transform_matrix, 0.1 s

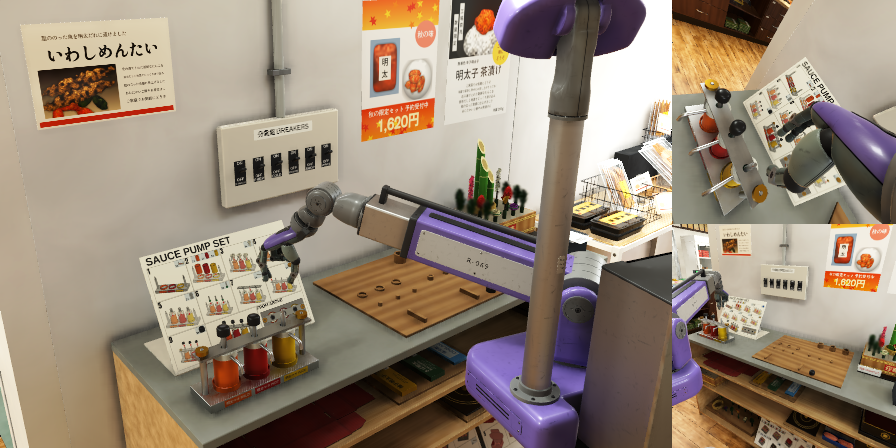R 501 488 250, 0 0 -100, 68 73 0, 44, tips 15 17 122, 24 77 123, 7 77 122, -9 31 78, -18 32 70. Base. Camera -859 899 925, 86 -35 -36, -38 -92 0
matrix: -0.735 0.678 -0.002 0.501 0.678 0.735 0.003 0.488 0.004 0.001 -1.000 0.250; gripper: 0.044; thumb: 0.015 0.017 0.122; index: 0.024 0.077 0.123; middle: 0.007 0.077 0.122; ring: -0.009 0.031 0.078; little: -0.018 0.032 0.070
base: 0.000 0.000 0.000

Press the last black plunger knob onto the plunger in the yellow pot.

matrix: -0.679 0.734 0.001 0.523 0.734 0.679 -0.003 0.432 -0.003 -0.001 -1.000 0.256; gripper: 0.045; thumb: 0.014 0.018 0.122
